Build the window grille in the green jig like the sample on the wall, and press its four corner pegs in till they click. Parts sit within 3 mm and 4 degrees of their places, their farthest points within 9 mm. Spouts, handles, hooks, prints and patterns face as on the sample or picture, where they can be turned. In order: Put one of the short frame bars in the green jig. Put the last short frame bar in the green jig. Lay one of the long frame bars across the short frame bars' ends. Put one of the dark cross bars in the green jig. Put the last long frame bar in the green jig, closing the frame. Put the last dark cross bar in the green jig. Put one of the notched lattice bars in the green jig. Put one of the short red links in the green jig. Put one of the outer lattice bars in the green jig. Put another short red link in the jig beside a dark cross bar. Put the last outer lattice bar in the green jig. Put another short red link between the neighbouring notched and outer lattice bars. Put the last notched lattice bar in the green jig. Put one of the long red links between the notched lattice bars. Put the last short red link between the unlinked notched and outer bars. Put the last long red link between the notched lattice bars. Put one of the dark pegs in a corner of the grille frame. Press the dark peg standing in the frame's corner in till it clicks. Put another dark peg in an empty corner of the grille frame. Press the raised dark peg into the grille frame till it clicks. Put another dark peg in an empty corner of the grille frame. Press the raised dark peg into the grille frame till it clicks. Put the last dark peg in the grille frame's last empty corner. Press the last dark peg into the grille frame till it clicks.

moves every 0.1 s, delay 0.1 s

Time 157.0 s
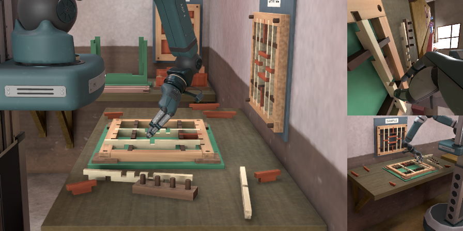C512 R484577573442582496505498400011t515528625i515566625m507543573e481459562

R500500500
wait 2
R501502500
R501505500
R500507500
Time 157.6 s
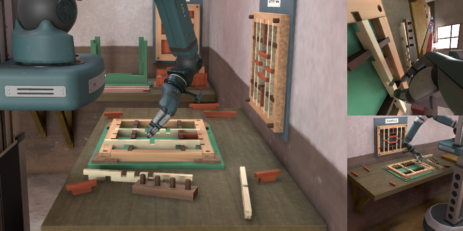C512 R484578573442581496505498400011t515528625i515565625m507543574e481460562

R500511500
R500514499t500506500i501495500
R500512499
R500506500t500506500i501495500
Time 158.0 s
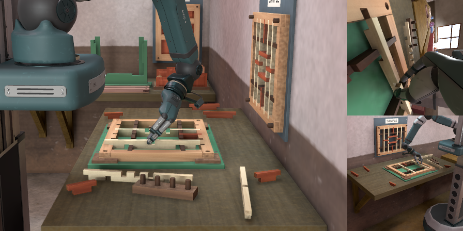C512 R484583573442581496505498400008t515531625i516563626m507543574e482463564

R500502500t500505500i500495500
R500501500t500503500i500495500
Rt500500499i500495500
Rt500505499i500496499
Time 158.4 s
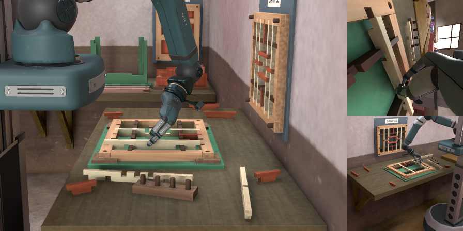C512 R484584573442581496505498400002t515534625i516559626m507543574e483465564

R499502500t501510497i502492497m500500498
R499504500t501515495i502488495m500500497
R500504502t501515495m500500497
R500503503t502514495i502488495m500500497
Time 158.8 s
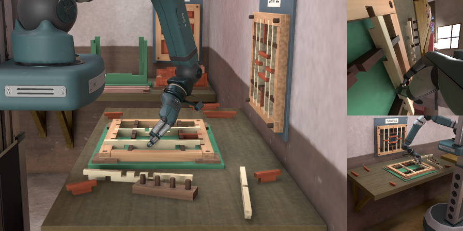C512 R484584573442581496505498400000t514536624i516557625m507543572e483465564

R500503498t503513496m500500497
R500503494500501500500t503511496m500500497
R500504497m500500497
R499505502500499500500
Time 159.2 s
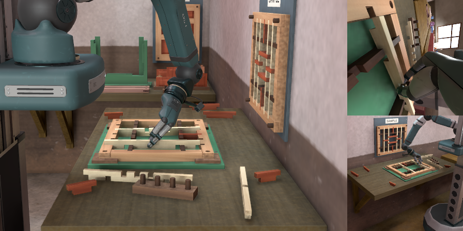C512 R484585573442581496504498400000t513535624i516556625m507543568e483465564

R499505504t504514496m500500497
hold
R500504499m500500497
R500504495500501500500
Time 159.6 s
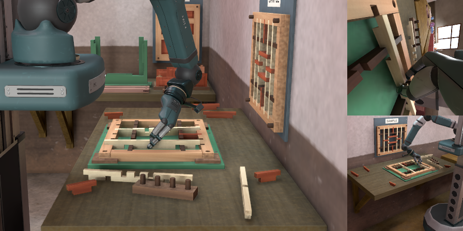C512 R484586574442581495505498400000t514537624i516559625m507544565e483467565

R500504496
R500505500500500500500t504513496m500501499
R499506501
R499505500t503510497i501491497
